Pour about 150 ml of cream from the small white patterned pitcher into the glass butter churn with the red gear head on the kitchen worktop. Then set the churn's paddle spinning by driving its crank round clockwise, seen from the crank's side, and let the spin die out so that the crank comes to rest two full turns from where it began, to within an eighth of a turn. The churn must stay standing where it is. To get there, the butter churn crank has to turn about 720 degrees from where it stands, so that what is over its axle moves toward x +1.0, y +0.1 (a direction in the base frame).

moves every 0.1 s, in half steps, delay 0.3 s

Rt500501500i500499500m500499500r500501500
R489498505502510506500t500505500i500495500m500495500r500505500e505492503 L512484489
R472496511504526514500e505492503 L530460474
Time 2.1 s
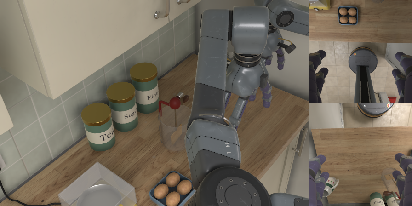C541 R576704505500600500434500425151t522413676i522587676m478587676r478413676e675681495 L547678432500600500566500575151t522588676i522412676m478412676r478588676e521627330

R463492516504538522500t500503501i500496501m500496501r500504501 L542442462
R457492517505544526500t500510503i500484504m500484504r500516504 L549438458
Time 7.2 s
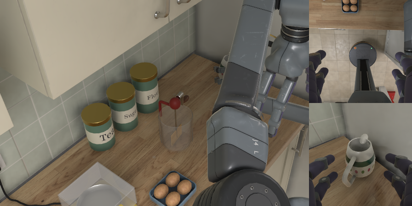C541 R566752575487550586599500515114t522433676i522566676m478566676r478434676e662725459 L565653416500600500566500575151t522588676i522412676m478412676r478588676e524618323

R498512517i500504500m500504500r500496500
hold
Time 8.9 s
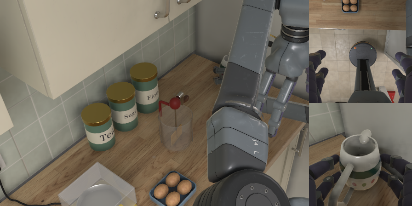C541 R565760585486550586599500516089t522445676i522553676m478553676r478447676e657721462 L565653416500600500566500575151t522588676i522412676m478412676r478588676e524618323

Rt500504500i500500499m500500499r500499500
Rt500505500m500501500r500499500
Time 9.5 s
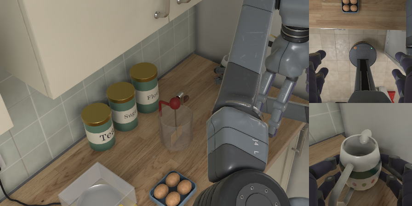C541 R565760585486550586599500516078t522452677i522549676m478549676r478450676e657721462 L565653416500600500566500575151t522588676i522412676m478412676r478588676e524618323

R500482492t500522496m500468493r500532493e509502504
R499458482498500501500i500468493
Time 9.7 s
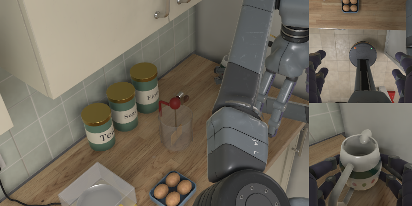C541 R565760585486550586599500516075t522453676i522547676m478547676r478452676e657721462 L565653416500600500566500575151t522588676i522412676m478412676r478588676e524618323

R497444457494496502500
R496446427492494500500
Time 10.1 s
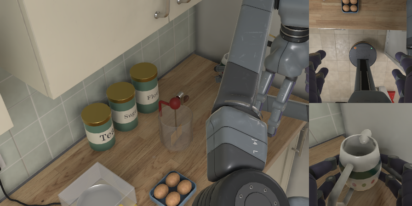C541 R565755583486551585599500516073t522453675i522546675m478546676r478453676e658722462 L565653416500600500566500575151t522588676i522412676m478412676r478588676e524618323

R494478398488492501500t500524495i500466492m500466492r500534492e527524468
R494482398488492501500e520522466
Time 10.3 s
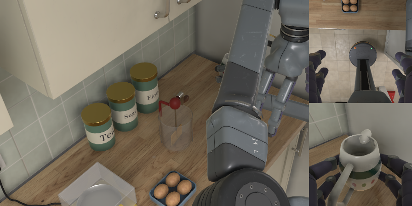C541 R564750573483554582598501519073t522453675i522546675m478546676r478453675e662725459 L565653416500600500566500575151t522588676i522412676m478412676r478588676e524618323

R494482398487492499500e514520465
R492480399487492499500e509518465 L501500498
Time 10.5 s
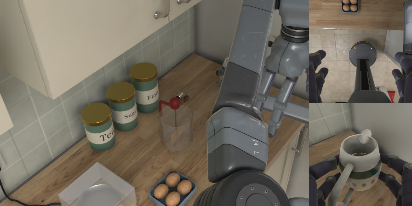C541 R563748562480558579597502523073t522453675i522546675m478546676r478453675e665728456 L565653416500600500566500575151t522588676i522412676m478412676r478588676e524618323

R492480399487492499500e507518465
R494482396485492500500e505516464
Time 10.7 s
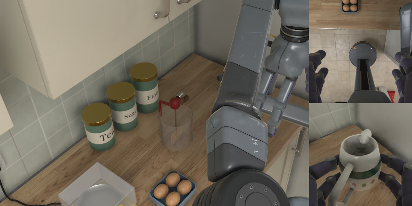C541 R563747551478562575597503526073t522453675i522546675m478546676r478453675e668731452 L565653416500600500566500575151t522588676i522412676m478412676r478588676e524618323

R494482398485492500500e503514464
R492482399487492499500e501512465
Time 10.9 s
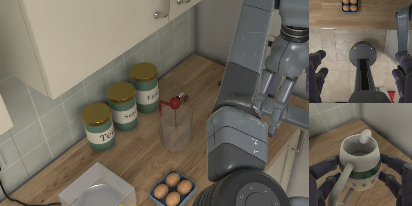C541 R562745540475565572596505529073t522453675i522546675m478546676r478453675e669733448 L565653416500600500566500575151t522588676i522412676m478412676r478588676e524618323

R492484399487492499500e499512463
R492482397485492500500e497512464
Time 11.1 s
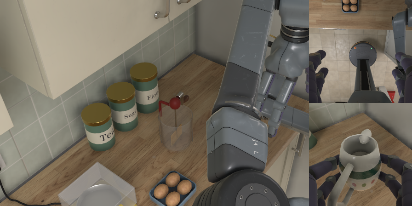C541 R561743528473569567595506532073t522453675i522546675m478546676r478453675e670735444 L565653416500600500566500575151t522588676i522412676m478412676r478588676e524618323

R486480398485490500500e489508466
R477480403485490500500e477506469
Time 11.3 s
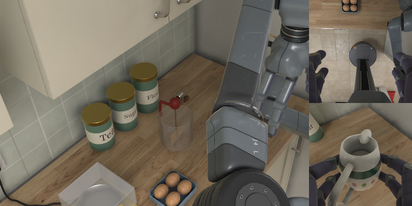C541 R560742517471572563594507534073t522453675i522546675m478546676r478453675e671736440 L565653416500600500566500575151t522588676i522412676m478412676r478588676e524618323

R457480414485490500500e457498476
R432478431485490500500e436490485
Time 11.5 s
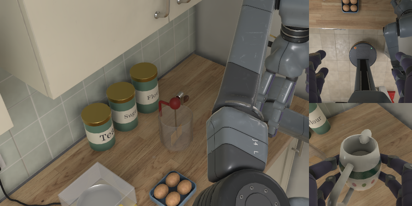C541 R559740506469575558592509537073t522453675i522546675m478546676r478453675e671737436 L565653416500600500566500575151t522588676i522412676m478412676r478588676e524618323

R415478443485490500500e421482491
R411478451485492500500e418476494
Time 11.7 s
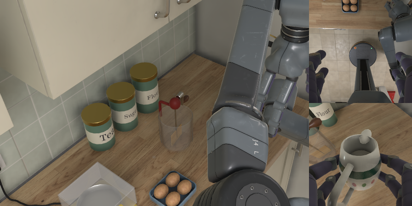C541 R556738495467578553591512540073t522453675i522546675m478546676r478453675e669738432 L565653416500600500566500575151t522588676i522412676m478412676r478588676e524618323

R410476455486492502500e420472496
R410476457486490502500e422468495
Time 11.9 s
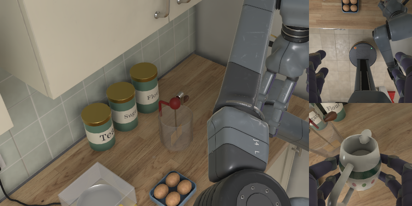C541 R548736488465581547589514543073t522453675i522546675m478546676r478453675e662737431 L566653416500600500566500575151t522588676i522412676m478412676r478588676e524618323

R410476457484490502500e422464495
R411474459482490501500
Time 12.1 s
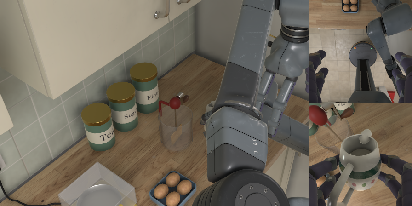C541 R538735483464583542588516545073t522453675i522546675m478546676r478453675e653734430 L565653416500600500566500575151t522588676i522412676m478412676r478588676e524618323

R425476474477492500500
R448478491470494497500e439452512
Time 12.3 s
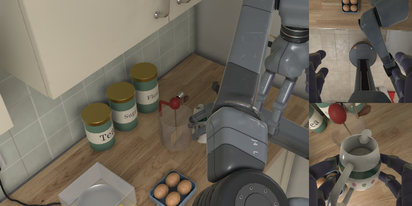C541 R528732478463586536586518547073t522453675i522546675m478546676r478453675e644731430 L565653416500600500566500575151t522588676i522412676m478412676r478588676e524618323

R472480503468496496500e459456531
R491480513472500497500e474466534
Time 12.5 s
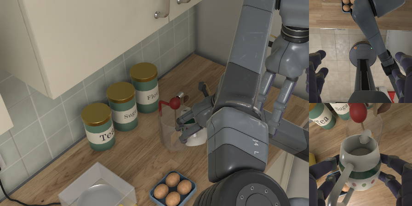C541 R518730474462588528585521548073t522453675i522546675m478546676r478453675e635726429 L565653416500600500566500575151t522588676i522412676m478412676r478588676e524618323

R501486512481500499500
R503494505492500500500
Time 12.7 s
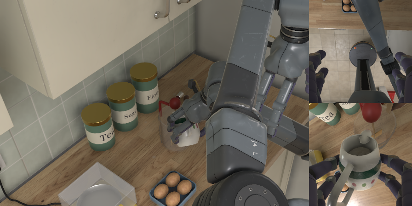C541 R513728473464592517585525547073t522453675i522546675m478546676r478453675e628720430 L565653415500600500566500575151t522588676i522412676m478412676r478588676e524618323

hold
R501496498
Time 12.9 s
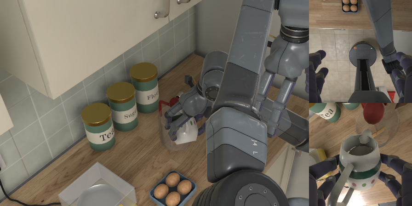C541 R512727474465593508585528544073t522453675i522546675m478546676r478453675e624716434 L565653416500600500566500575151t522588676i522412676m478412676r478588676e524618323

hold
hold
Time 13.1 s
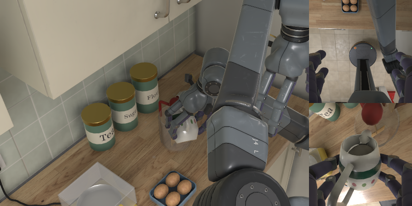C541 R512727474465593506585529544073t522453675i522546675m478546676r478453675e624715434 L565653416500600500566500575151t522588676i522412676m478412676r478588676e524618323

hold
R504496501
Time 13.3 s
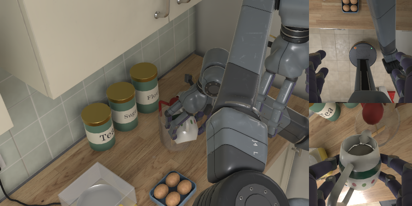C541 R512727474465593506585529544073t522453675i522546675m478546676r478453675e624715434 L565653416500600500566500575151t522588676i522412676m478412676r478588676e524618323

hold
hold
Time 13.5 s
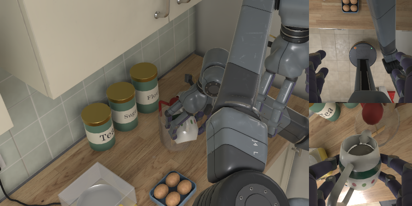C541 R512727474465593506585529544073t522453675i522546675m478546676r478453675e624715434 L565653416500600500566500575151t522588676i522412676m478412676r478588676e524618323

hold
hold
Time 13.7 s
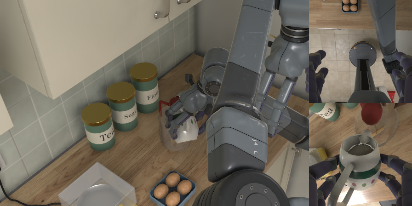C541 R512727474465593506585529544073t522453675i522546675m478546676r478453675e624715434 L565653416500600500566500575151t522588676i522412676m478412676r478588676e524618323

hold
hold
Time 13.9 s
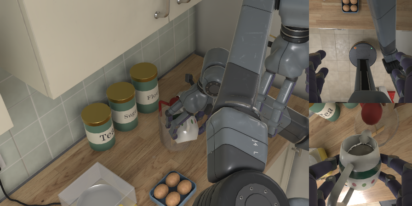C541 R512727474465593506585529544073t522453675i522546675m478546676r478453675e624715434 L565653416500600500566500575151t522588676i522412676m478412676r478588676e524618323

hold
hold
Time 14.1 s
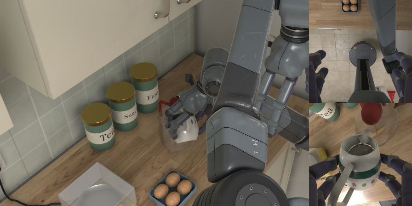C541 R512727474465593506585529544073t522453675i522546675m478546676r478453675e624715434 L565653416500600500566500575151t522588676i522412676m478412676r478588676e524618323

hold
hold
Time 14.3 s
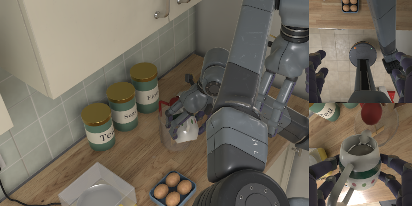C541 R512727474465593506585529544073t522453675i522546675m478546676r478453675e624715434 L565653416500600500566500575151t522588676i522412676m478412676r478588676e524618323

hold
hold
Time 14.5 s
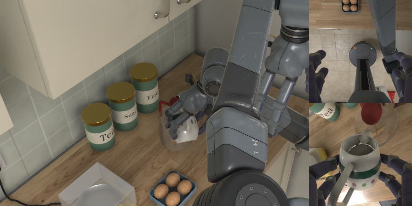C541 R512727474465593506585529544073t522453675i522546675m478546676r478453675e624715434 L565653416500600500566500575151t522588676i522412676m478412676r478588676e524618323

R499494504489500497500
R499494511480500495500
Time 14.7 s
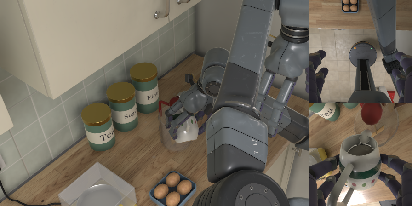C541 R512727474465593506585529544073t522453675i522546675m478546676r478453675e624715434 L565653416500600500566500575151t522588676i522412676m478412676r478588676e524618323

R497492513476498496500e484472527
R499494511476498494500e489472538
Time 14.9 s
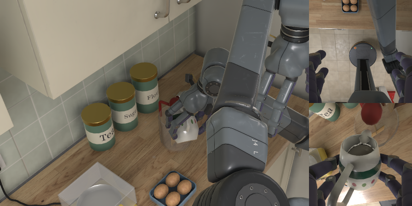C541 R512727474465594505585529544073t522453675i522546675m478546676r478453675e624715434 L565653416500600500566500575151t522588676i522412676m478412676r478588676e524618323

R499492513476500494500e485468531
R499494513476500496500
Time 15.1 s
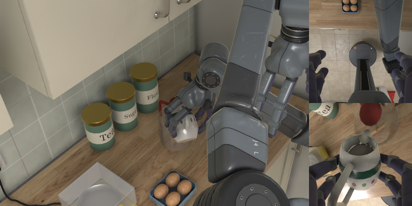C541 R512727475467594497586531541073t522453675i522546675m478546676r478453675e621713435 L565653416500600500566500575151t522588676i522412676m478412676r478588676e524618323

R500494508481500497500
R501494504485500498500
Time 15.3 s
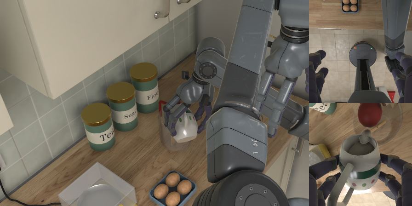C541 R512726476470595487586533539073t522453675i522546675m478546676r478453675e620709440 L565653416500600500566500575151t522588676i522412676m478412676r478588676e524618323

R501494502487502499500
R501496502489500499500
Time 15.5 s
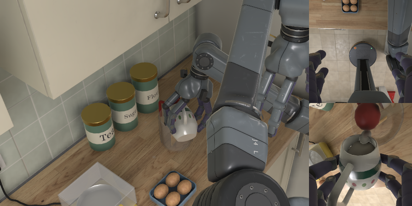C541 R512726477471593479587535535073t522453675i522546675m478546676r478453675e618706442 L565653416500600500566500575151t522588676i522412676m478412676r478588676e524618323

R501498504489500497500
R501496504489500497500
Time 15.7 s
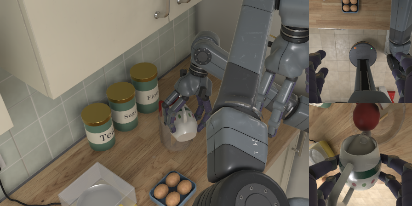C541 R512726477472592474587536533073t522453675i522546675m478546676r478453675e617704443 L565653416500600500566500575151t522588676i522412676m478412676r478588676e524618323

R501496502489500499500
R501496502487500499500
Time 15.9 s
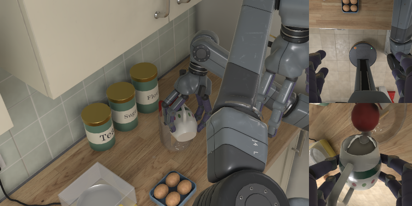C541 R512726477473592471588536532073t522453675i522546675m478546676r478453675e616702443 L565653416500600500566500575151t522588676i522412676m478412676r478588676e524618323

R501494504487500497500
R501494504489500497500
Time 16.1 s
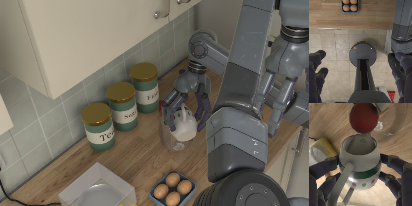C541 R512726478474590466588537530073t522453675i522546675m478546676r478453675e615700444 L565653416500600500566500575151t522588676i522412676m478412676r478588676e524618323

R501494502489500497500
R502494501487500497500
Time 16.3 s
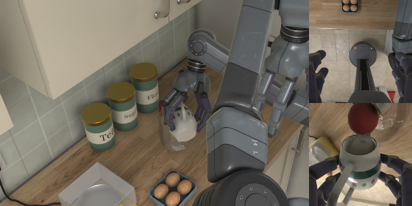C541 R511726478475589461588538528073t522453675i522546675m478546676r478453675e614699445 L565653416500600500566500575151t522588676i522412676m478412676r478588676e524618323

R501492502489500499500
R501494502489500499500
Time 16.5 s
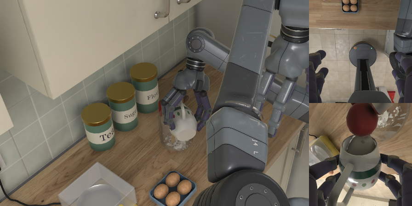C541 R511726478476587457589537527073t522453675i522546675m478546676r478453675e613696446 L565653416500600500566500575151t522588676i522412676m478412676r478588676e524618323

R501494502489500497500
R503494503487500497500
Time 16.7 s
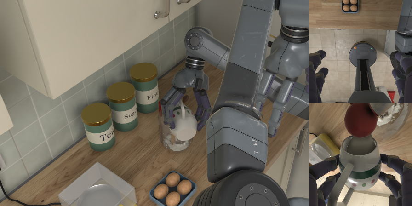C541 R511725478477585453589538525073t522453675i522546675m478546676r478453675e612694448 L565653416500600500566500575151t522588676i522412676m478412676r478588676e524618323

R501492504487502499500
R501492502489502497500
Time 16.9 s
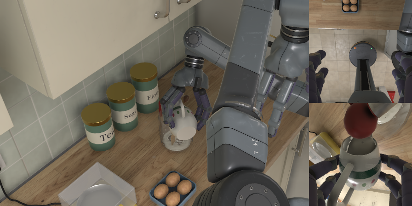C541 R511725478478584450589538524073t522453675i522546675m478546676r478453675e612692449 L565653416500600500566500575151t522588676i522412676m478412676r478588676e524618323

R501490502489500497500
R501490502489500499500
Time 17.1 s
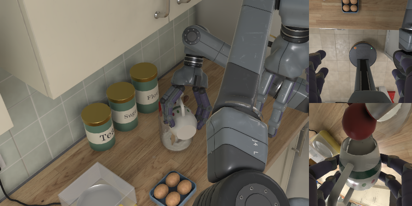C541 R511724478479581445590538521073t522453675i522546675m478546676r478453675e611689450 L565653416500600500566500575151t522588676i522412676m478412676r478588676e524618323

R501494502494500500500
hold
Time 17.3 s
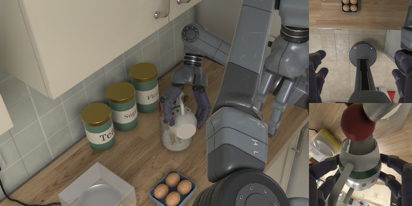C541 R511724478480578441591538519073t522453675i522546675m478546676r478453675e610686451 L565653416500600500566500575151t522588676i522412676m478412676r478588676e524618323

R502498499
hold
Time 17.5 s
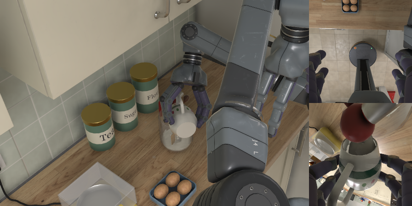C541 R511723478480576438591538517073t522453675i522546675m478546676r478453675e610683453 L565653416500600500566500575151t522588676i522412676m478412676r478588676e524618323

hold
hold
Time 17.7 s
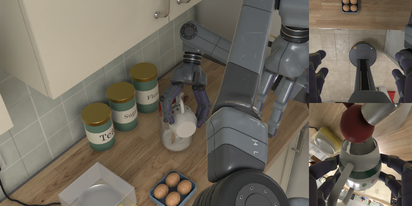C541 R511723479480576438591538517073t522453675i522546675m478546676r478453675e610682453 L565653416500600500566500575151t522588676i522412676m478412676r478588676e524618323

hold
hold
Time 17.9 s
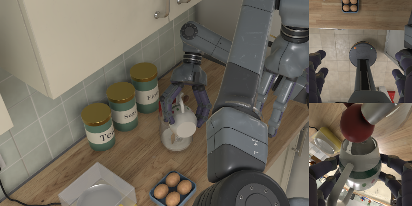C541 R511723478480576438591538517073t522453675i522546675m478546676r478453675e610682453 L565653416500600500566500575151t522588676i522412676m478412676r478588676e524618323

R501502498509500502500
R501506496519500503500
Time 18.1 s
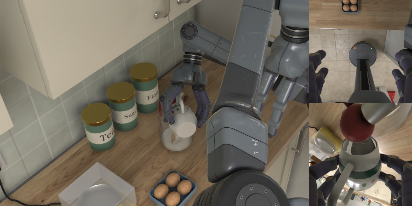C541 R511723478480576438591538517073t522453675i522546675m478546676r478453675e610682453 L565653416500600500566500575151t522588676i522412676m478412676r478588676e524618323

R502506493526500506500
R503504495529500507500
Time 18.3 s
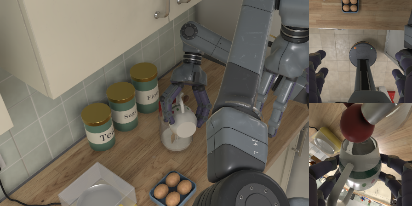C541 R511723479480576439591538518073t522453675i522546675m478546676r478453675e610682453 L565653416500600500566500575151t522588676i522412676m478412676r478588676e524618323

R503504495529500507500e523552486
R502502493531500507500e531550498
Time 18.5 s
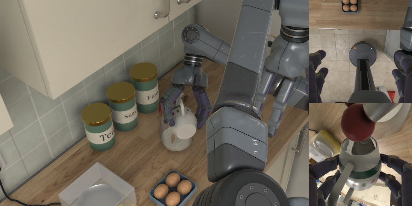C541 R511724478479581446590538521073t522453675i522546675m478546676r478453675e610687451 L565653416500600500566500575151t522588676i522412676m478412676r478588676e524618323

R503500495531500507500
R502498493529500507500
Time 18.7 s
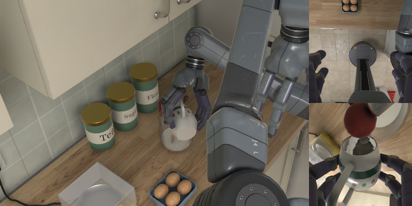C541 R511725478476586455589538525073t522453675i522546675m478546676r478453675e612693447 L565653416500600500566500575151t522588676i522412676m478412676r478588676e524618323

R504498491529500507500
R503500487530500505500
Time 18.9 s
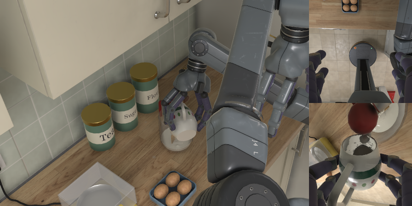C541 R512726478474590466588537530073t522453675i522546675m478546676r478453675e616699447 L565653416500600500566500575151t522588676i522412676m478412676r478588676e524618323

R503500487531500507500
R503500487526498506500
